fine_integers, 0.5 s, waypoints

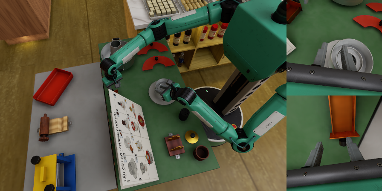R 787 -269 54, 1 1 -100, 98 22 1, 52. L 555 -107 115, 28 -77 -57, -94 -35 0, 30. Base. Camera 849 339 970, -19 -45 -87, -91 42 -2
78689,-26938,5359,19640,24491,138,5155,55480,-10667,11465,19664,-13658,10254,3043,0,0,0

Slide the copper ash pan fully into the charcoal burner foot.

78680,-27004,5376,19641,24491,138,5155,54738,-10250,11498,19655,-13671,10246,3043,672,-456,-1
